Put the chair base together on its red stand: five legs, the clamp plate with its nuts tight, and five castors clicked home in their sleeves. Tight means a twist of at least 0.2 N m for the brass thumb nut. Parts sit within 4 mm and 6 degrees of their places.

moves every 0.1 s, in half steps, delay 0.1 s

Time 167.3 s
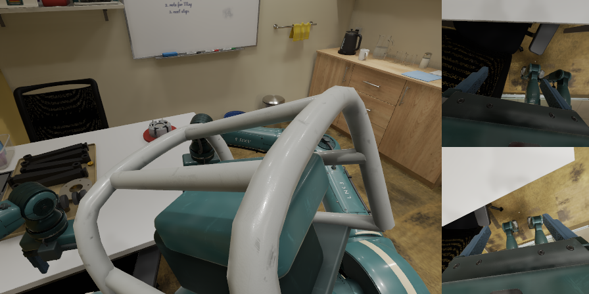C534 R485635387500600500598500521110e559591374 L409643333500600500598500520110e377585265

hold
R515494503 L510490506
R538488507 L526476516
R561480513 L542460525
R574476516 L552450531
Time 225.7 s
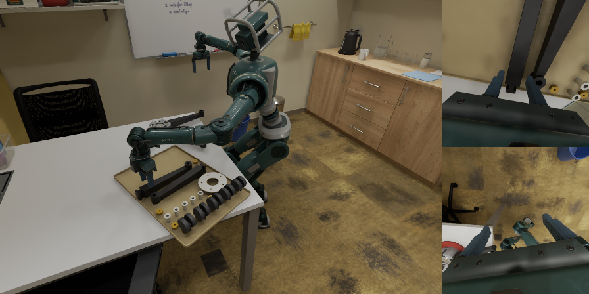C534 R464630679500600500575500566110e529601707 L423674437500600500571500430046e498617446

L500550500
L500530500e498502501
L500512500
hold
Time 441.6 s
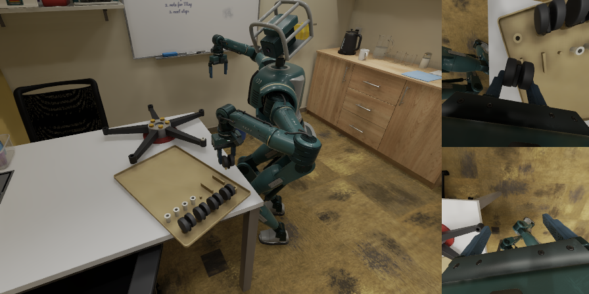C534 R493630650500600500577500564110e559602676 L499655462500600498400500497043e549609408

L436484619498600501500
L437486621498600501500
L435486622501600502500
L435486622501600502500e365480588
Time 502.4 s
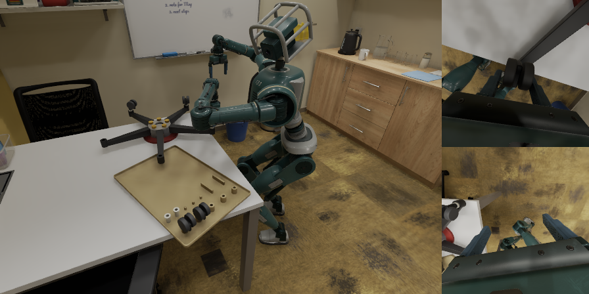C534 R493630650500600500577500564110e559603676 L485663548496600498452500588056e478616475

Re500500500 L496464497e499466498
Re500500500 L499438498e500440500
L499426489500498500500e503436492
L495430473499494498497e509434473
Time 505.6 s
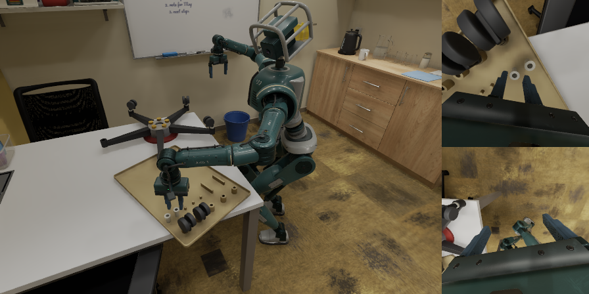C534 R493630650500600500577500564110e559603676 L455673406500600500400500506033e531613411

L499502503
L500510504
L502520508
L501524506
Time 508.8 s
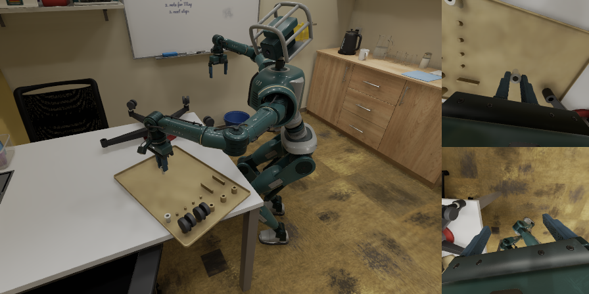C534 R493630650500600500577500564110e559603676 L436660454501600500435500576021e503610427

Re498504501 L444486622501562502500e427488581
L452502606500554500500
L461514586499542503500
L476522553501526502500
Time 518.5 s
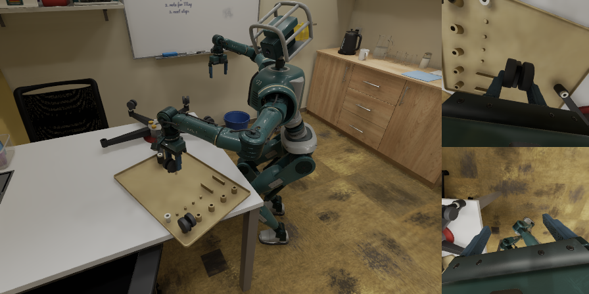C534 R493630650500600500577500564110e559603676 L446653449498600498446500584043e517610417

L436486598499602503500e423494551
L436486598499604503500e426494557
L438486598500604504500e430490561
L438488598502604504500
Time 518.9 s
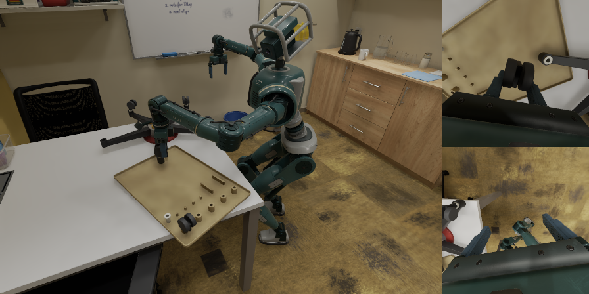C534 R493630650500600500577500564110e559603676 L435651468496600500508500600043e501608429

L441492594501600502500
L449504580499584503500
L460518561500564504500
L477524534502540504500
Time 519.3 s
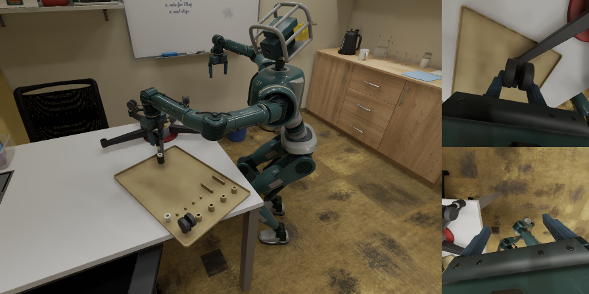C534 R493630650500600500577500564110e559603676 L424652485496600503564500577043e490608443

L490524516501518502500
L497514504
hold
L500500500500500500500
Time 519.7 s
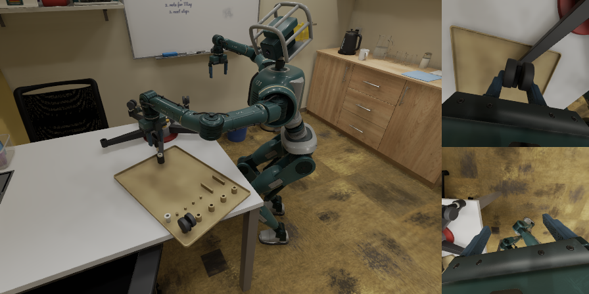C534 R493630650500600500577500564110e559603676 L423655487496600504570500571043e489610444

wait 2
L511508487
L520514478
L517518480
L507516492497500499500
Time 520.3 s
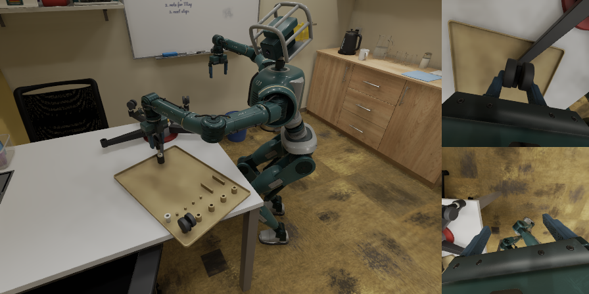C534 R493630650500600500577500564110e559603676 L426658484496600504570500571043e491611441

L502516499
L500514500
L500508500
hold
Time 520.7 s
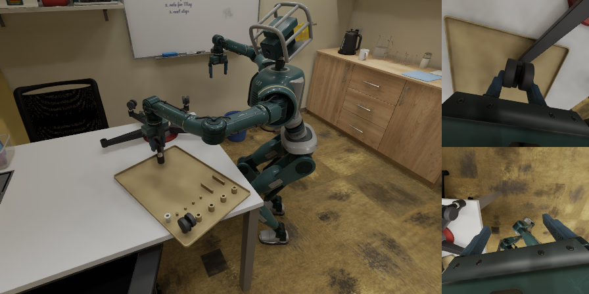C534 R493630650500600500577500564110e559603676 L426660483496600502570501571043e491612441

L500500500
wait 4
L500512500e501496497
L500524500
L500524500
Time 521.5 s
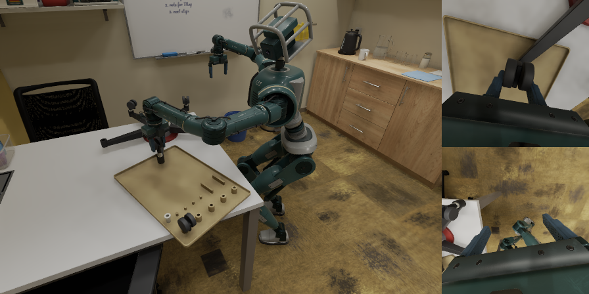C534 R493630650500600500577500564110e559604676 L426663483496600502570501571043e491612441

L500518500
L500516500
L500522500
L500524500
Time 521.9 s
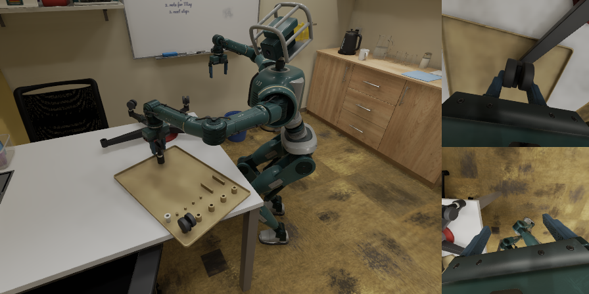C534 R493630650500600500577500564110e558604676 L426665483496600502570501571043e491613441

L500526500
L500526500
hold
hold
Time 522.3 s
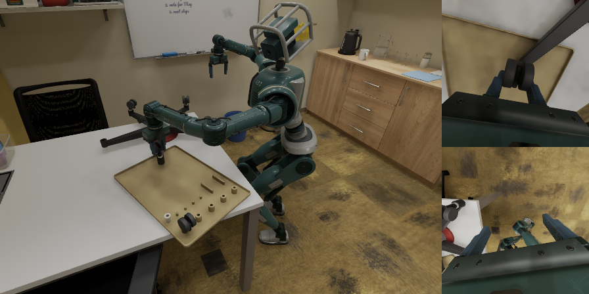C534 R493630650500600500577500564110e559604676 L426665484496600503570500571043e491613441

L500514500
L500504500
L500494500
L500488500
L500492500
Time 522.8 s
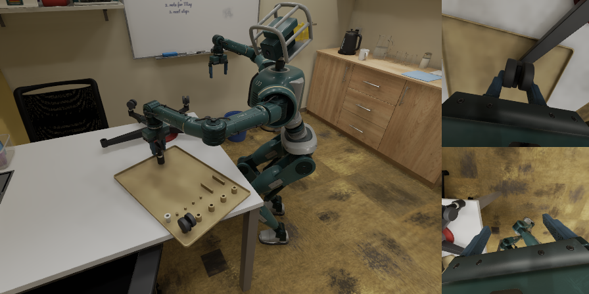C534 R493630650500600500577500564110e559604676 L426664484497600502570501572043e491613441

hold
L499494498
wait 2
L499498498
L502500499
L509502500504496503500
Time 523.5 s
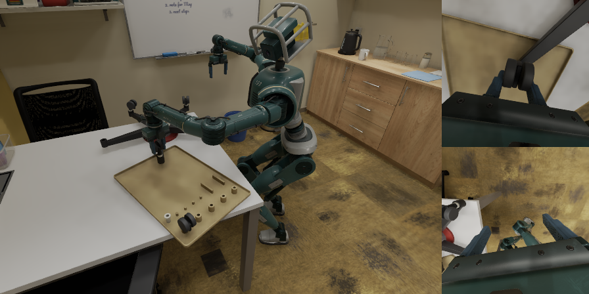C534 R493630650500600500577500564110e558604676 L426664484497600502570501572043e491613441

L522502502503492501500
L541502510503484501500
L561502518501478502500
L580502528501468502500
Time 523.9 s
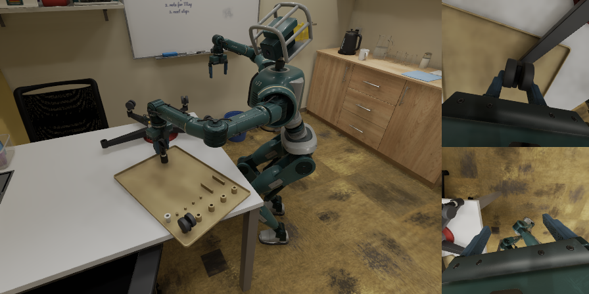C534 R493630650500600500577500564110e558604676 L433664486496600502562501579043e494613437

L593502540500462500500
L596502550500460500500e518498479
L593504558500460500500e507494492
L590504566500460500500e495500507
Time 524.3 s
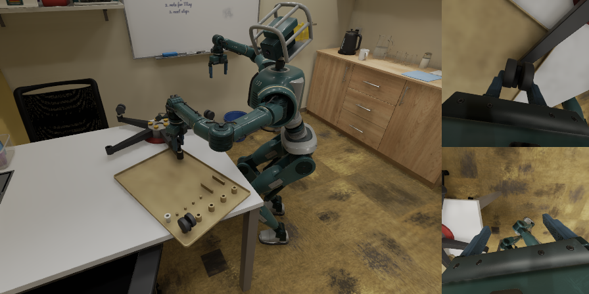C534 R493630650500600500577500564110e558604676 L452664495495600501537501593043e498613432

L584504571499458498500e484504517
L578504577499460498500
L572504582500460500500
L565504590500460500500
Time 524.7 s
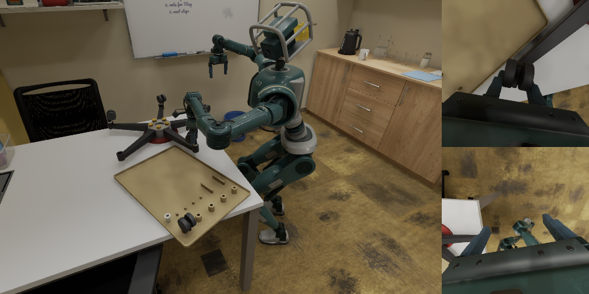C534 R493630650500600500577500564110e559603676 L471664512495600500504501600043e494614437

L558504594499460498500
L549504599499460498500
L542506602500460500500
L534504604500460500500e457500608
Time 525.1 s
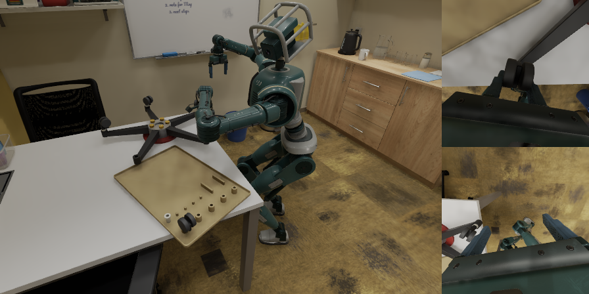C534 R493630650500600500577500564110e559603676 L480664529495600499478500597043e484615454

L526504602500462500500e466498608
L516504591500466500500e476500596
L507504575500474500500e484500578
L503504553500482500500
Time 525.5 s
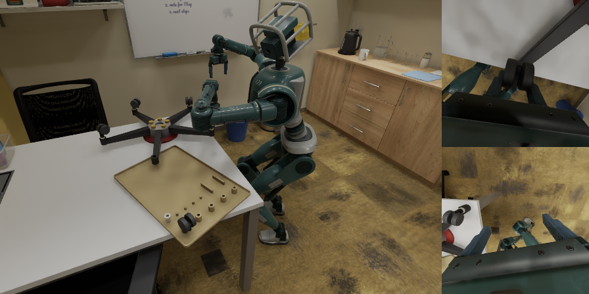C534 R493630650500600500577500564110e559603676 L485664548496600498453500588043e478614473

L500504534500490500500
hold
L496504502
L496504493500506500500
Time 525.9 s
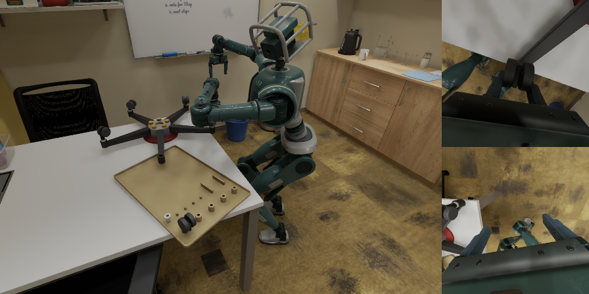C534 R493630650500600500577500564110e559603676 L486664551496600498450500586043e478614477

L495504487500508500500
L496504484499508498500
L494504485497508499500
L496504488
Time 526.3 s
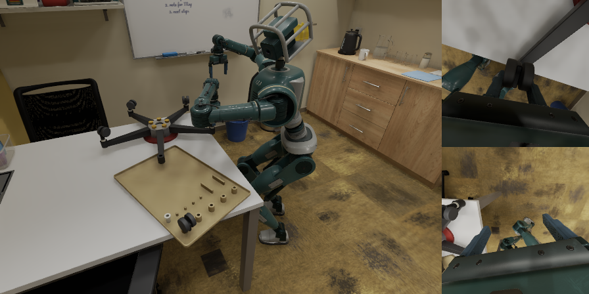C534 R493630650500600500577500564110e559603676 L485664549496600498453500588043e478614475

hold
hold
L495504496
L500500500500500500500
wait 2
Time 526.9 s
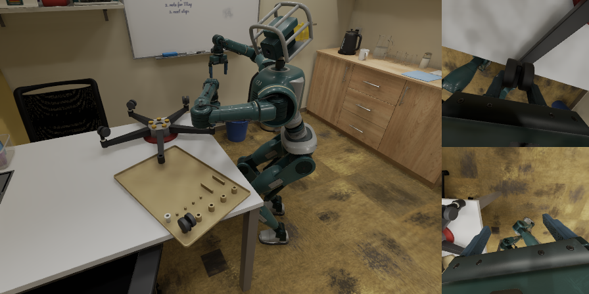C534 R493630650500600500577500564110e559603676 L485664548496600498453500588043e478614475

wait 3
L500500500
hold
L500500500500500500513
hold
hold
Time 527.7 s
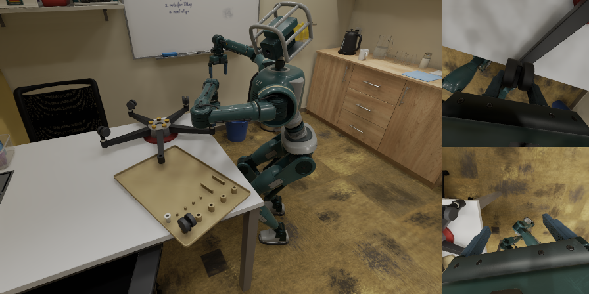C534 R493630650500600500577500564110e559603676 L485663548496600498453500588055e478614475

hold
hold
L499494498500502500500
L496482497
L496460497500502500500
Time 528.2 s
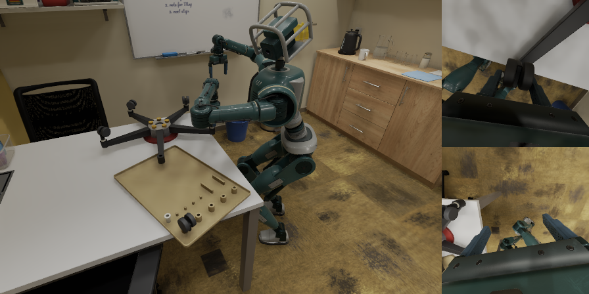C534 R493630650500600500577500564110e559603676 L485662548496600498454500589056e478614474

Re500502500 L499434498e499456503
L498424488500498500500e504432491
L492430468500494500497e509440466
L484452434499486498500
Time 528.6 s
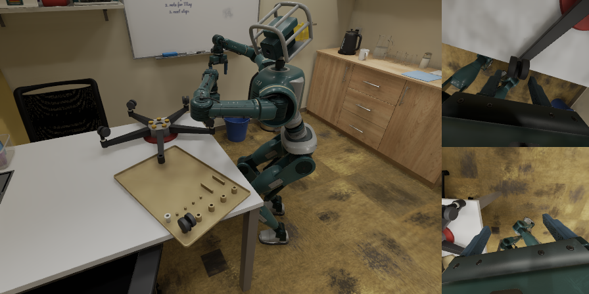C534 R493630650500600500577500564110e559604676 L484648545496600498453500588053e479603471

L478478401501480497497
L472500377501476497500
L469514367502474499496
L468522365500472500500
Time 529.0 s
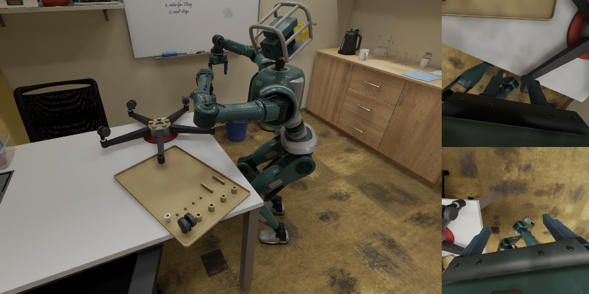C534 R493630650500600500577500564110e559604676 L478646521497600498439500579046e487605448

L468524365500472500497
L471524366499474498500
L469524367501474497496e587510412
L468526365502472499500
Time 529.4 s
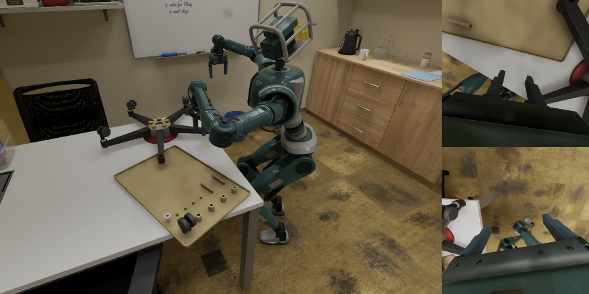C534 R493630650500600500577500564110e559604676 L472652493499600498425500566039e504609427

L468524365500472500497
L470524364500472500500
L468524365500474500497
L468526365500474500500
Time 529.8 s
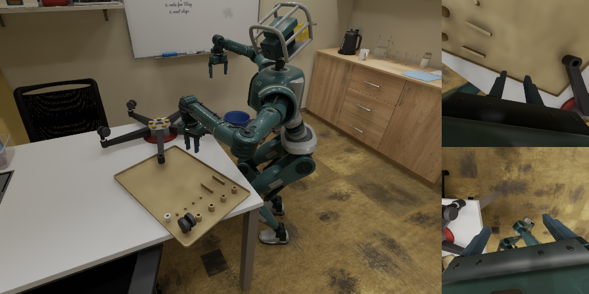C534 R493630650500600500577500564110e558604676 L465657465499600499413500549033e521611415

L467524366500474500500
L467524366500472500500
L468524365500472500500
L468524365501472502500
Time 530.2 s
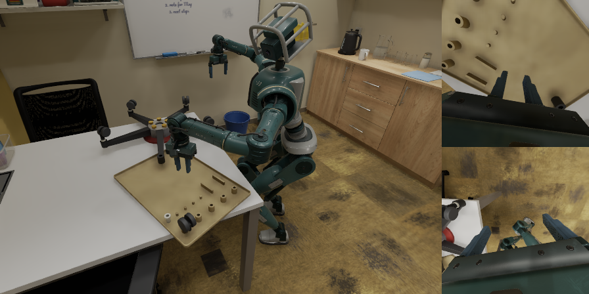C534 R493630650500600500577500564110e558604676 L458662437500600499405501531033e529612412

L467524366501472502500e499498498
L466530369501474502500e486498503
L467540375498476501500
L473540397498480501500
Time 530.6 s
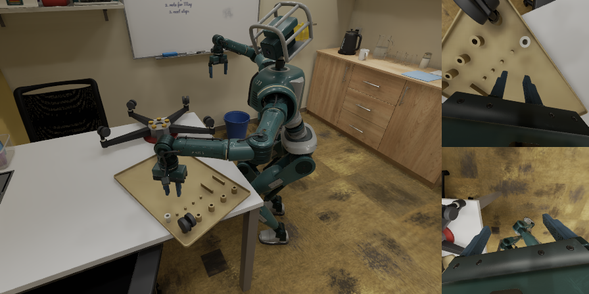C534 R493630650500600500577500564110e559604676 L451668409500600501401500513033e527612413

L479534430498486501500
L487522462498492501500
hold
L496502500
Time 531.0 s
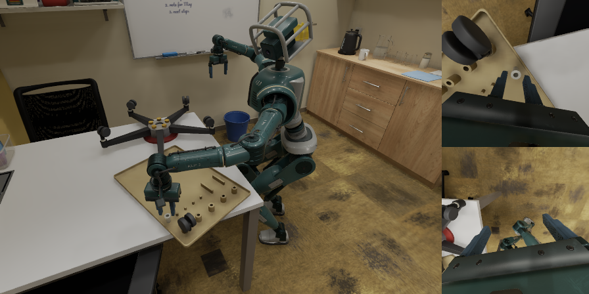C534 R493630650500600500577500564110e559604676 L449674399501600500400501506033e522614415

hold
hold
L498504501
L499520503
L500534504
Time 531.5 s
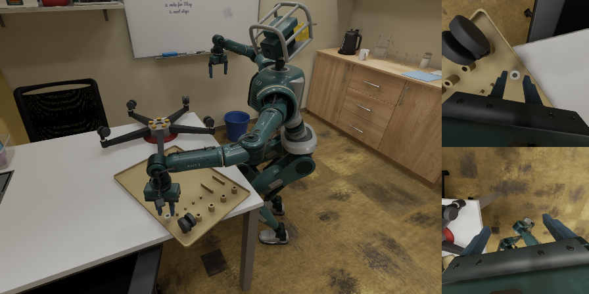C534 R493630650500600500577500564110e559604676 L448674399500600500400500506033e522614415

L500526504
L499510503
hold
hold
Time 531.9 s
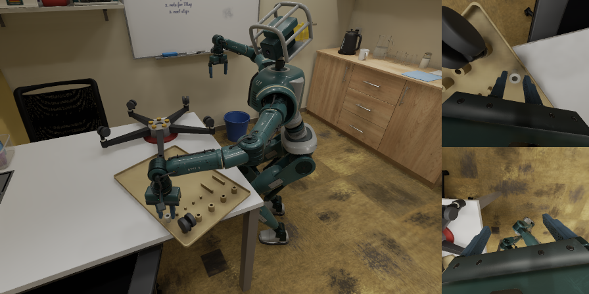C534 R493630650500600500577500564110e559604676 L448679400500600500400500506033e522615415

L500500500500498500483
hold
hold
hold
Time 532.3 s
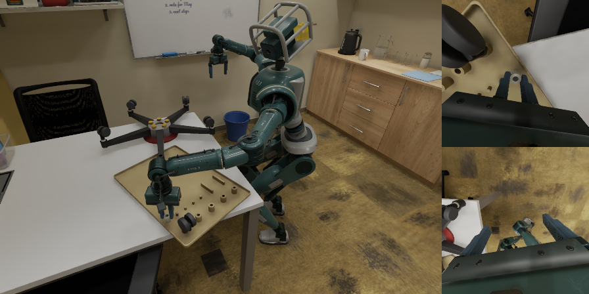C534 R493630650500600500577500564110e559604676 L449679400500600500400500505022e522615415

hold
L500500500500500500493
L500500500500500500504
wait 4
L500488500
L500474500500502500500
L498456505501504502500
L495444516500508500500
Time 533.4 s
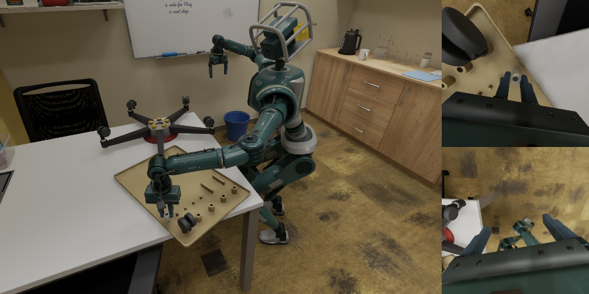C534 R493630650500600500577500564110e559604676 L448675400500600500400500506022e523614414

L486444543500518500500
L477456573500532500500
L470470599500544500500
L465480615500552500500e465492516
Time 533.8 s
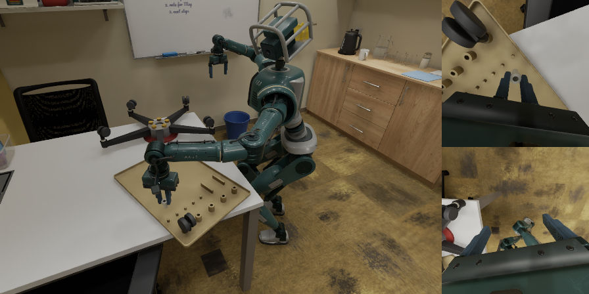C534 R493630650500600500577500564110e559604676 L445665411500600500403500523022e520613416

L463486623500556500500e456492523
L461486624500556500500e446494530
L461486624502556499500e442496537
L462484621502556499500
